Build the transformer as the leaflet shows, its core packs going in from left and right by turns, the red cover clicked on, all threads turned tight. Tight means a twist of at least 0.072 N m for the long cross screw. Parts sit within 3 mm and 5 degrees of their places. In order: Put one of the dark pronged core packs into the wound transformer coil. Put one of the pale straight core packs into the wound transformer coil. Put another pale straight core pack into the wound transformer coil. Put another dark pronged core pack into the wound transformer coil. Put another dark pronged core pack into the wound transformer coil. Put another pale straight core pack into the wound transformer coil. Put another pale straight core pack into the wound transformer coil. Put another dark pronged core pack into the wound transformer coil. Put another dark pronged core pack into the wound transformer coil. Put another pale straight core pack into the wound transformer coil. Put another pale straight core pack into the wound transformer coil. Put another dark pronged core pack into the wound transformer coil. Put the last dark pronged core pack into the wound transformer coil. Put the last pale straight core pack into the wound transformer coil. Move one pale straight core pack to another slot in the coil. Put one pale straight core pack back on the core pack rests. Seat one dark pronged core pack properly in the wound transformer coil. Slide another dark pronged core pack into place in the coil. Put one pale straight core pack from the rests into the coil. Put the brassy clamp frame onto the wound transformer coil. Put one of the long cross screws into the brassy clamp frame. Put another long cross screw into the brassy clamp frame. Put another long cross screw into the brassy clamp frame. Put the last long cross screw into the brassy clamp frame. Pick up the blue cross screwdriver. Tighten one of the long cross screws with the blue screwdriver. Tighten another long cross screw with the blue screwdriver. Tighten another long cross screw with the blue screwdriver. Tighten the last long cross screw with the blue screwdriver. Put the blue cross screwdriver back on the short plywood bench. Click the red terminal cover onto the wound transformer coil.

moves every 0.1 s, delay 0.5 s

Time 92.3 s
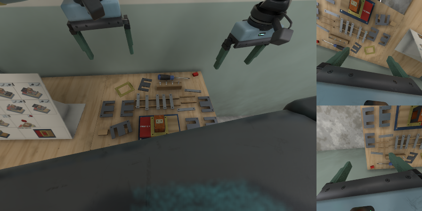C559 R566568334500600501402500480110e620494281 L467555329500600500402500480110e406512282 E488560

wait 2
R501500500
R504499500
R506499500501501500500
R508499499e505500493
R511499499501501501500e505499492
R513498499501502501500e507501491
R514498498e508502490
R516499497500502501500e509503489
R517498498501502501500e511503486
R517499497501502501500e512505486
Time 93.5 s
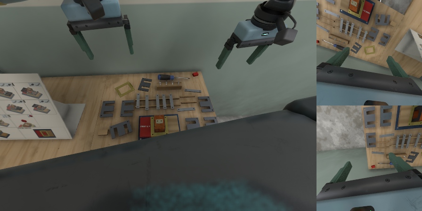C559 R569567333500600502402500481110e622494279 L467555329500600500402500480110e406512282 E488560

R518501495501502502500e512507485
R518501495501502503500e513507483
R517502494501501503500e513509484
R516504493501501503500e513511484
R515506492500501503500e514514484
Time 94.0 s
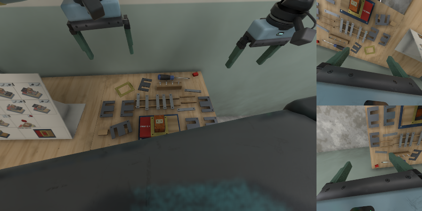C559 R577566333498600503401498484110e627495273 L467555329500600500402500480110e406512282 E488560

R514507492500500504500e513516485
R511508492500499505500e513517486
R508510492500498505500
R504512492500498506500
R501514492500497506500e511524490
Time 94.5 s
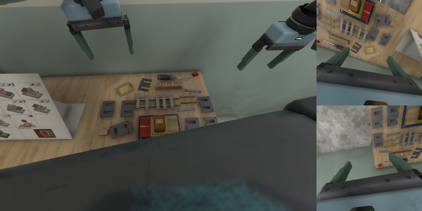C559 R587567330493600505401493487110e634500264 L467555329500600500402500480110e406512282 E488560

R497513493501495506500e510526492
R493513493500494507500e508526496
R489514494500493507500e506527500
R485514495500492507500e505527502
R481514495501491507500e503528505
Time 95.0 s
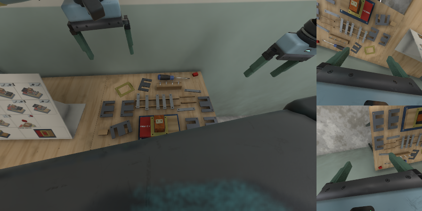C559 R592572325483598505402484485110e641511257 L467555329500600500402500480110e406512282 E488560

R478512496501490506500e501526509
R475511496501488506500e499524513
R474510497502487505500e498521514
R472508497503486505500
R470507496502486504500e495519519
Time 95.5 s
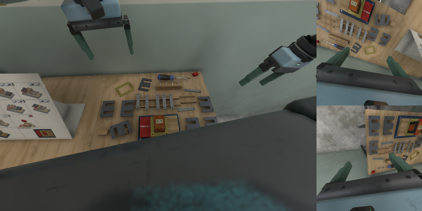C559 R588580322470595503408472474110e645525255 L467555329500600500402500480110e406512282 E488560

R470505496502485503500e494515521
R470503497504484502500e491510523
R469502495504483502500e490507524
R471500495504483501500e489503524
R474500495504484500500e488503523
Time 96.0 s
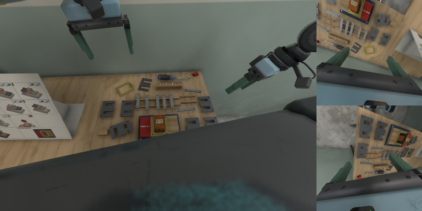C559 R574585320460592498420464453110e645538261 L467555329500600500402500480110e406512282 E488560

R476499494505484499500e487499523
R478500494505484498500e486495523
R480499495505484497500e487493522
R483498496505485496500e488489520
R486499495505486495500e487488519
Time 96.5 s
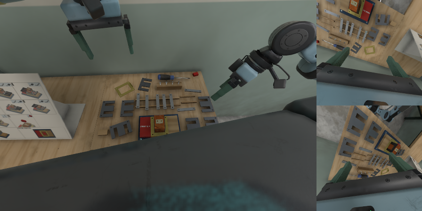C559 R558587317458590491439465429110e640543274 L467554329500600500402500480110e406512282 E488560

R489499495505487495500e488486516
R491499496505487495500e487484515
R494499497505488494500e489485513
R496498498505489494500e489483511
R498499499504490494500e488482510
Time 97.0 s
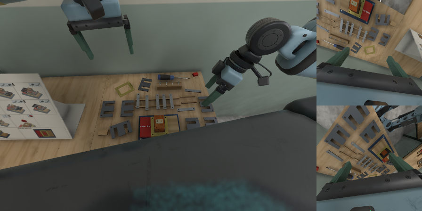C559 R546587314466593488462474411110e633540286 L467555329500600500402500480110e406512282 E488560

R499498499504491494500e490483508
R501499500504492494500e489483507
R502499500504493494500e492483505
R502498501504494494500
R503498501503494495500e493487503 Le500500501
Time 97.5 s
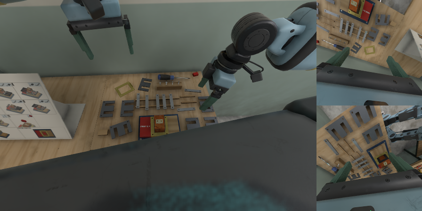C559 R542586312479597490482486403110e626532294 L467555329500600500402500480110e406512282 E488560

R503498501503495495500
R503498501502496496500e494487501
R503500501502497497500
R502498501502497497500e498491500
R502498500
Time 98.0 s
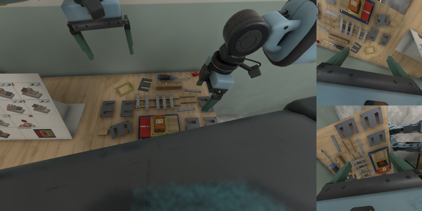C559 R542586312491600495496495400110e621523297 L467555329500600500402500480110e406512282 E488560

R501500500500499499500
hold
hold
hold
E500499
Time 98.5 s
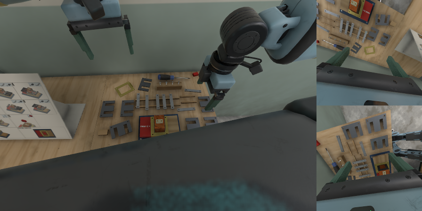C559 R543585313499600500503500400110e618517298 L467555329500600500402500480110e406512282 E488560

E508486
E522460
E537432
E544420
E539430
R500500500500500499500
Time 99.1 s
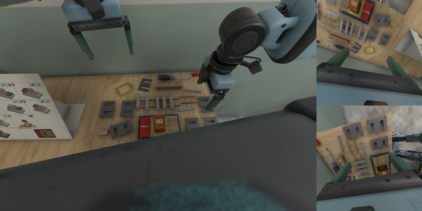C558 R544585313499600500504500400110e618517298 L467555329500600500402500480110e406513282 E488560

hold
hold
hold
hold
hold
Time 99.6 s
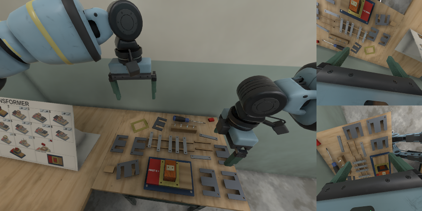C539 R557591299500600500486500401110e628523271 L485561329500600500400500498110e416519294 E499540

hold
R494505509501501501496 L497509501500507500496
R486510519501502502500 L495519502500516500500
R479516528501503502500e479500524 L492529504500524500500
R474520535501504502500 L490535506500530500500
R471522538501505503500 L488538505500534500500e489522502
R470522539501505503500 L488539505500535500500e490519501
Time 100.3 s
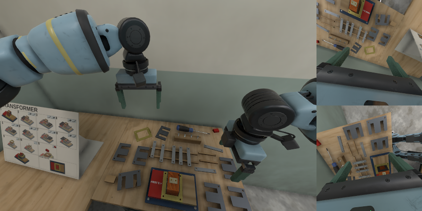C537 R559592297500600500483500401110e628524268 L487562329500600500400500500110e418520295 E500538

R471521539502505503500 L489539505500534500500
R470522540502505503500 L489539505500534500500
R470522540501505503500e466515523 L488540505500535500500
R471522539501505503500e466516520 L488539505500535500500
R471522540502505503500e465519518 L489539505500534500500
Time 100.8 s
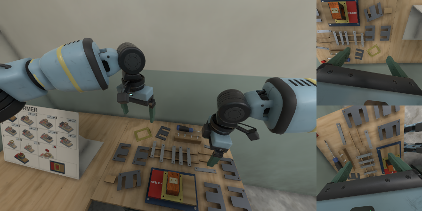C537 R548601313496600501477500403106e617526280 L483577331500600500411500546106e413529296 E500538

R471522539502505504500e464521516 L489539505500533500500
R471522539502504504500 L490537504500532500500
R470521539502505503500 L490532504501529500500
R472520537502505503500 L493523503501521500500
R475518533501504503500 L496515502500513500500
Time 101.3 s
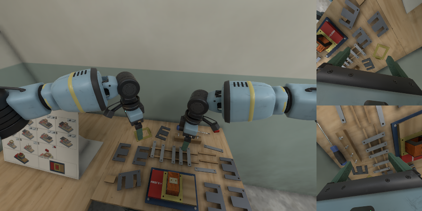C537 R532613334491600503468500405106e598534294 L476599333500600499458501591106e408541296 E500538

R482513525501503502500 L498507501500507500500
R489508516501502501500
R496504508
R499501502
hold
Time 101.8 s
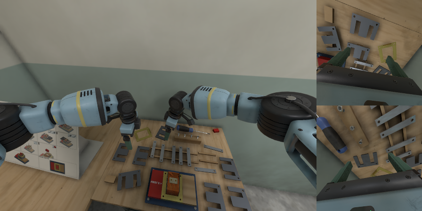C537 R516625355486599506460500409106e577548301 L471617336500600500511500599106e406551295 E500538

hold
hold
R499507499
R497514498
R496517498
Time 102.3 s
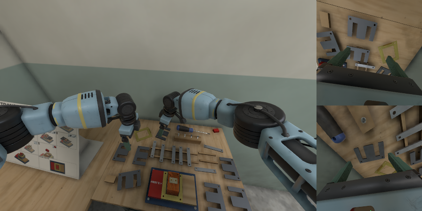C537 R510629363484598507457500410106e565554302 L471619336500600500517500599106e405552295 E500538

R496515500e492506499
R497513500
R499510501
hold
hold
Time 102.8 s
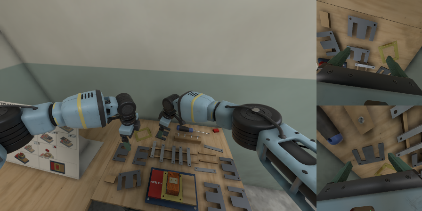C537 R510633363485599508457500410106e565556301 L471619336500600500517500599106e405552295 E500538

R500500500
hold
R500500500500499500479
R500500500
R500500500500500500500
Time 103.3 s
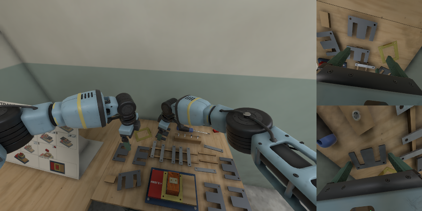C537 R509638363484598508457500410106e561559301 L471619336500600500517500599106e405552295 E500538

hold
R500498500
R500490498
R499480495
R498479486
R496485476
R495489470e520481500
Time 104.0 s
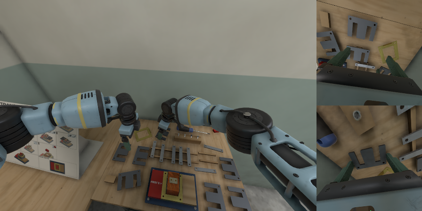C537 R509638363484598508457500410095e561559301 L471619336500600500517500599106e405552295 E500538

R495491468e517482500
R495493465500498500500e515485499
R494495462500496500500e513487499
R493496457500495500500e512486498
R493498451499493500500e510489498
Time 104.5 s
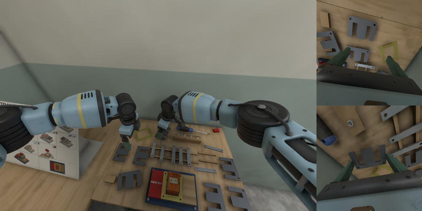C537 R507630357484598508457500410095e568552302 L471619336500600500517500599106e405552295 E500538

R493496449499492500500e508488498
R493498447500492500500
R492499447500492500500
R492497448500492500500
R493498453499493500500e493494501
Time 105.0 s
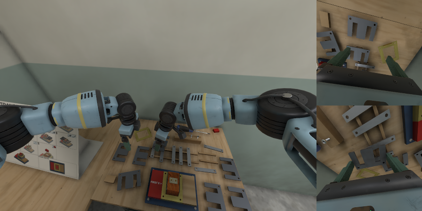C537 R504627336484598508462501408095e577544301 L471619336500600500517500599106e405552295 E500538

R494499460499494500500e491495501 Le501497501
R496504474500495500500
R498507486
R500507493
hold
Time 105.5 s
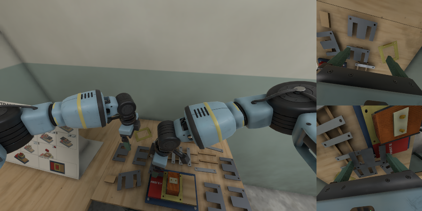C537 R500626308483598505476501403095e578539301 L471619336500600500517500599106e405552295 E500538

hold
hold
hold
R504503498
R508506494499499500500
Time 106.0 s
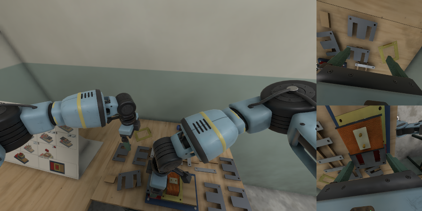C537 R498628295482598504483501402095e575539301 L471619336500600500517500599106e405551295 E500538

R510505494
R512502496
R515500497
R518500497
R519500497
R517500497e514495496
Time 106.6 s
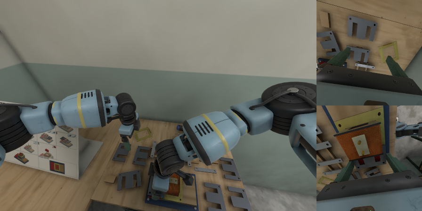C537 R500630293482598503483500401095e577540301 L471619336500600500517500599106e405551295 E500538

R513500498
R509501498
R505501499
hold
hold
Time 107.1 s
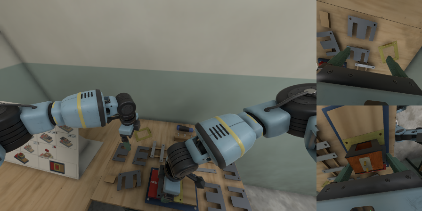C537 R509630291482598503483500401095e585540299 L471619336500600500517500599106e405551295 E500538

hold
R500501500500500499511
L500500500
R499501500500500500500
R500500500
R503495500
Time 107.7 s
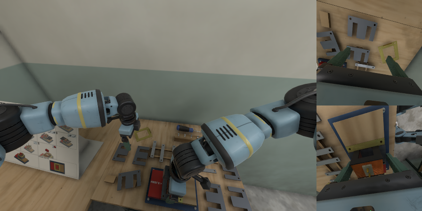C537 R512630291482598503483500401095e589539298 L471619336500600500517500599106e405551295 E500538

R507486499
R514484497
R524491496
R531498496
R534500498e532494484
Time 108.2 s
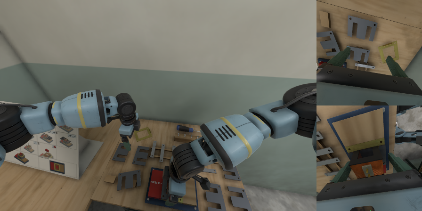C537 R512631291483598503483500401106e588539298 L471619336500600500517500599106e405551295 E500538

R529500508500500498500
R519501524499500495500
R510502539499500494500
R503502550499500493500
R499502553499500492500e476499512
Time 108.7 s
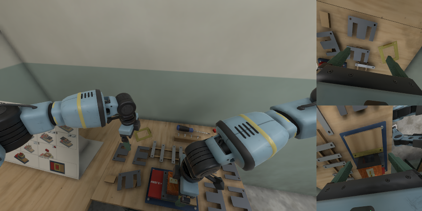C537 R522625289482598503483500401106e599535294 L471619336500600500517500599106e405551295 E500538

R497502549499500493500e475501512
R498501541499500494500e478503510
R499501528e483502507
R499500515500500498500e490502504
R500500506
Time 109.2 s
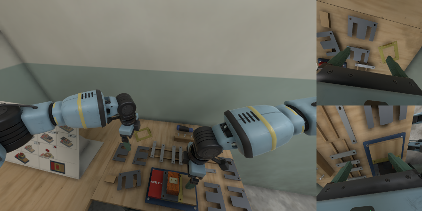C537 R532627305491600502483500401106e602533292 L471619336500600500517500599106e406551295 E500538

hold
hold
hold
hold
R500507501
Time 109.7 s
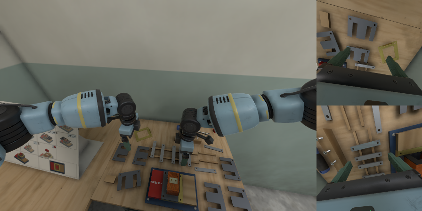C537 R531627324500600500484500401106e592534296 L471619336500600500517500599106e405551295 E500538

R499514502
R499516502
R500515502
R500513501
R500510500
R500506499
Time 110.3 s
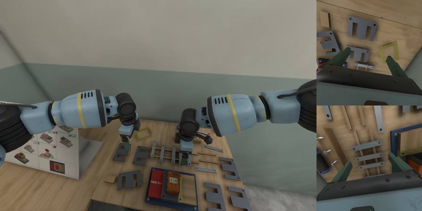C537 R531629324500600500484500401106e591535297 L471619336500600500517500599106e405551295 E500538

hold
hold
R500500500500501500479
hold
hold
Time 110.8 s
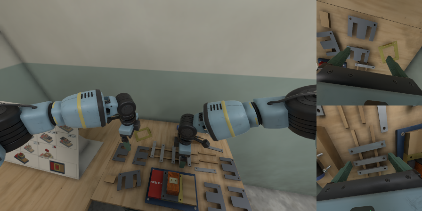C537 R531636325500600500484500401106e590540298 L471619336500600500517500599106e405551295 E500538

hold
R500498500
R502490500
R505482499
R514483497e512484494
R521490493e517488492
R517494485
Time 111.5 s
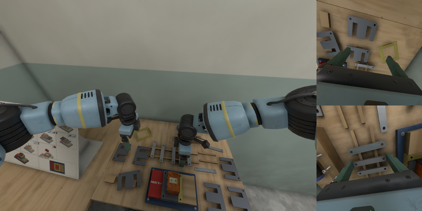C537 R531636325500600500483500402095e590540298 L471619336500600500517500599106e405551295 E500538

R507496474
R494496464
R486496459
R482496455e490491503
R482496454500500500500
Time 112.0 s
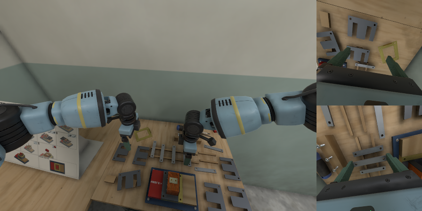C537 R536630323500600500483500402095e595535295 L471619336500600500517500599106e406551295 E500538

R484496460
R487498468
R491503479
R495507489
R498506495
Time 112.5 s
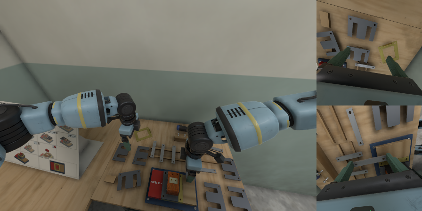C537 R533628304500600500483500402095e597531294 L471619336500600500517500599106e405551295 E500538

hold
hold
hold
hold
R497504502 L509500499
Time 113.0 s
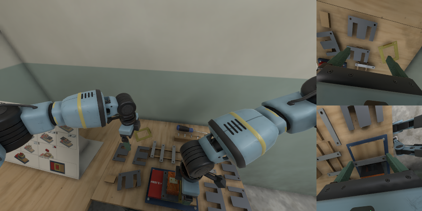C537 R527628289500600500483500402095e591532296 L471619336500600500517500599106e405551295 E500538

R494508503 L520500497
R494507503 L532500495
R495504502 L539500493
R497502501 L544500492
R499501500501500500500 L545500492e537500509
L541501493e536499507
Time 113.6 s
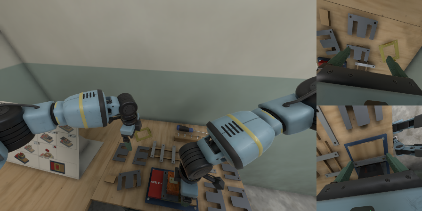C537 R526630289500600500483500402095e590533297 L473619336500600500517500599106e407551296 E500538

L535500494
L525500496
L516500497
L507500499
hold
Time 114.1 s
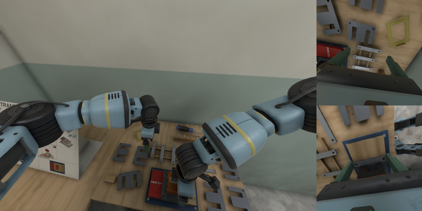C537 R524631289500600500483500401095e588535298 L495619331500600500517500599106e423552300 E500538

hold
R500502500501500500511
hold
R500501500
R500500500500500500500
